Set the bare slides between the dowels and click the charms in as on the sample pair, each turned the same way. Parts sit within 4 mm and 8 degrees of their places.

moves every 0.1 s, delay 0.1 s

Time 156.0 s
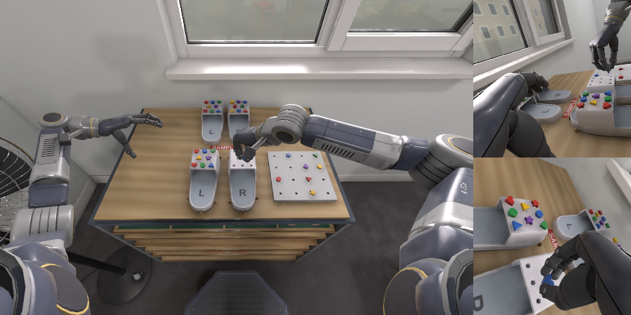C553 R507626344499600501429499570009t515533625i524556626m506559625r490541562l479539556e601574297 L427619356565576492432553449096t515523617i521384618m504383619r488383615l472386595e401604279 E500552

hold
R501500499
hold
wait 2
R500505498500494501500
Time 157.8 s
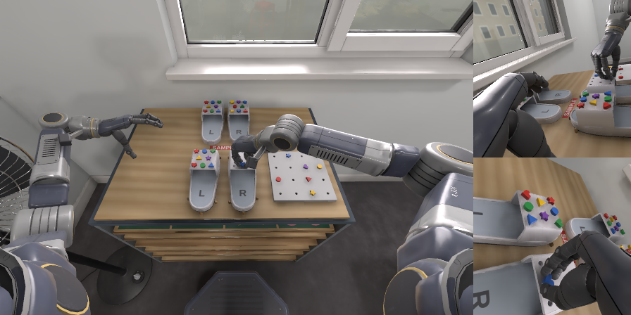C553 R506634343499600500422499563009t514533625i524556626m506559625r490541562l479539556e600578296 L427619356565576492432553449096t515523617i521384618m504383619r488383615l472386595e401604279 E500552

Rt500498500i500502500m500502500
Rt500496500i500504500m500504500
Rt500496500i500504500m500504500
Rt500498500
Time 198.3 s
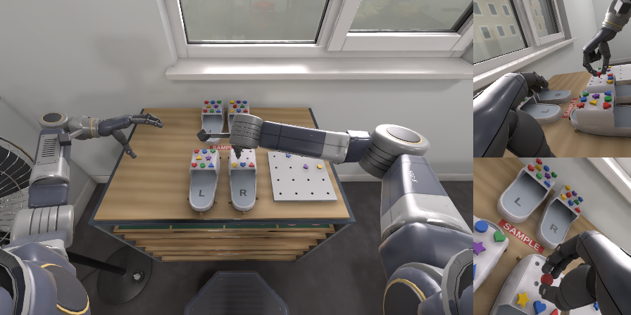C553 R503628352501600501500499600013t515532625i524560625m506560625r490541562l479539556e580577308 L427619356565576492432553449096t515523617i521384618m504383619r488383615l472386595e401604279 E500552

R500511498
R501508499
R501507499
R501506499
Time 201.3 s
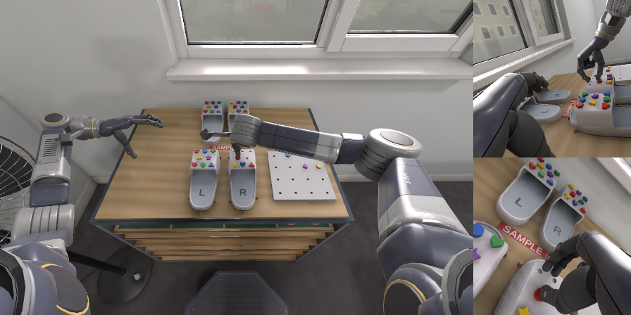C553 R502633358499600501499499600018t513531623i524563626m507564626r490541566l479539559e579580310 L427619357565576492432553449096t515523617i521384618m504383619r488383615l472386595e401604281 E500552

R504500499500501499500t504495502
R511487500501503499500t503495502
R522475500502505500500e515487497
R536477501501509500500t499501500e523488493
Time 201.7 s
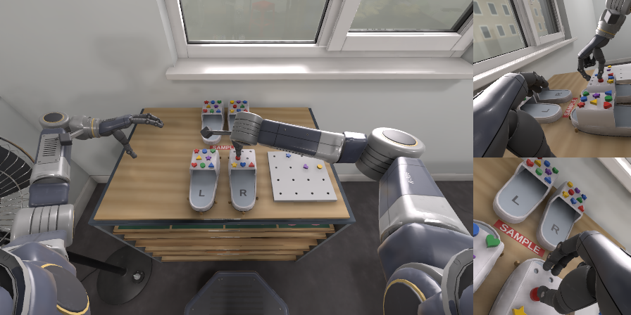C553 R504631357500600500501500600024t517527625i524565626m507566626r490541566l479539559e581579307 L427619356565576492432552449096t515523617i521384618m504383619r488383615l472386595e401604279 E500552

R547489502500513500500e526496488
R552498504500515500500t498502499e527501485
R552502505500515500500e526501484
R551503505500515500500e525502483
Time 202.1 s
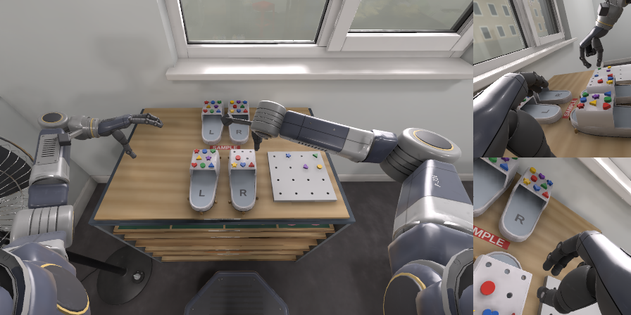C553 R522625359500600501519499598023t516527625i524565626m507566626r490541566l479539559e592576303 L427618356565576492432553449096t515523617i521384618m504383619r488383615l472386595e401604279 E500552

R551502504500515500500e524501482
R552502504500515499500
R552502504500515499500
R551502504500515500500e517503483
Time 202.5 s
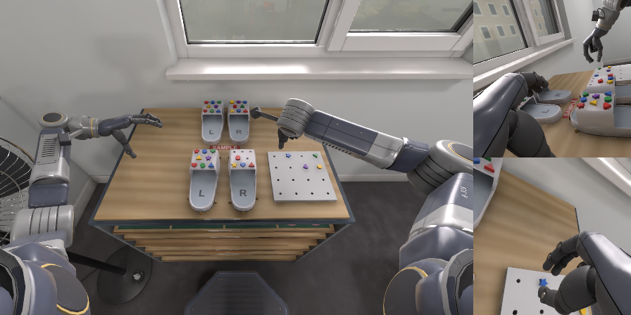C553 R545626361500600501540499591022t515528624i524565626m507566626r490541566l479539559e602577295 L427619356565576492432553449096t515523617i521384618m504383619r488383615l472386595e401604279 E500552

R551503505500515500500e516500484
R551504505500515500500e514500485
R549508504500514500500e511503486
R541518503501514499500e505509490
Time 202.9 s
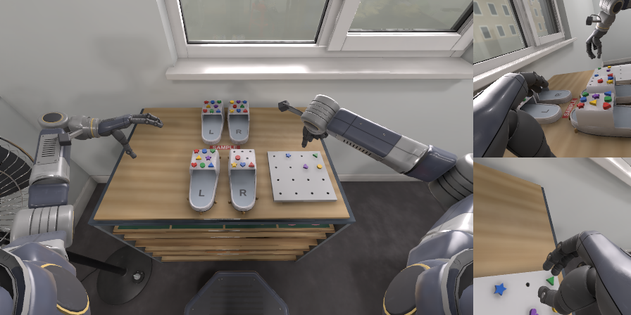C553 R567627363500600501560500580022t515528624i524565626m507566626r490541566l479539559e609577287 L427618356565576492432553449096t515523617i521384618m504383619r488383615l472386595e400604279 E500552

R530527502501513499500e500514494
R516528501500508500500e497513498
R505524500e496510500
R500514499
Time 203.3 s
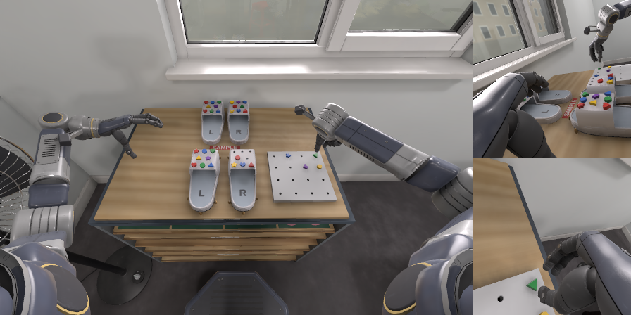C553 R580637365500600501573499568022t515528624i524565626m507566626r490541566l479539559e611582284 L427619356565576492432553449096t515523617i521384618m504383619r488383615l472386595e400604279 E500552

hold
hold
hold
hold
R499506499500500499500
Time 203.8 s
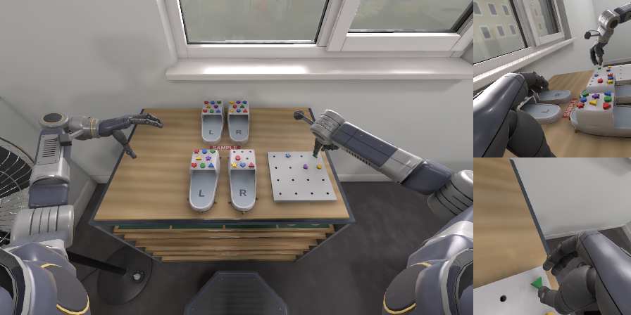C553 R581641365500600501573499568022t515528624i524565626m507566626r490541566l479539559e610584284 L427619356565576492432553449096t515523617i521384618m504383619r488383615l472386595e400604279 E500552

R499512499
R499513499
R500509499
R500507499
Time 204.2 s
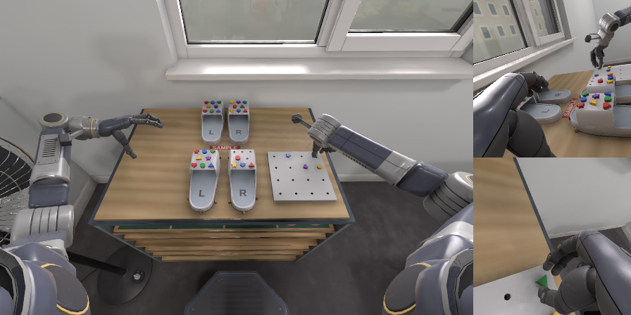C553 R580645365501600501573499568022t515528624i524565626m507566626r490541566l479539559e609586284 L427619356565576492432553449096t515523617i521384618m504383619r488383615l472386595e401604279 E500552

R499506499
hold
hold
hold
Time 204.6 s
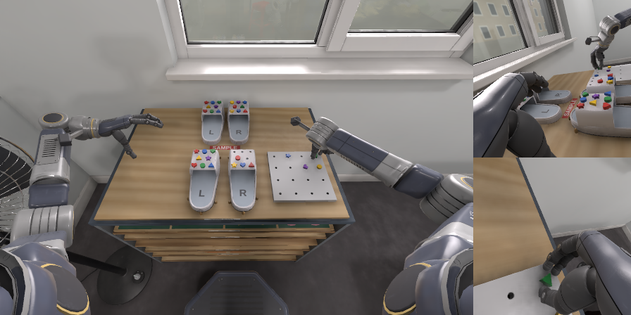C553 R580647365501600501573499568022t515529624i524565626m507566626r490541566l479539559e609587284 L427619356565576492432553449096t515523617i521384618m504383619r488383615l472386595e401604279 E500552

Rt500504501i500494500m500494500
hold
Rt500504500i500494499m500494499
Rt501507499i500494499m500494499
Rt501507500i500494500m500494500
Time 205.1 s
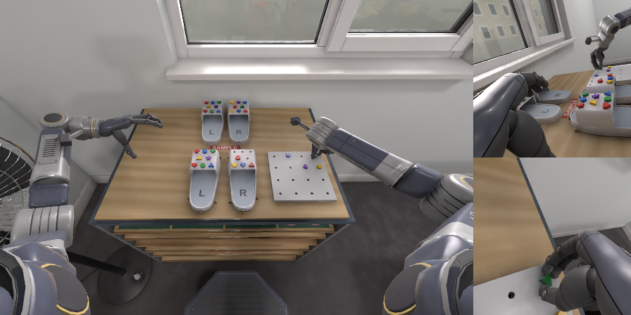C553 R580647365501600501573499568014t514530625i524559626m507560626r490541566l479539559e609587284 L427619356565576492432553449096t515523617i521384618m504383619r488383615l472386595e401604279 E500552

Rt501507499i500496500
Rt500507499i500495500m500501500
Rt500505499i500499500m500498499
R501502499t500506498i499499499m499497498r500500498l500500499
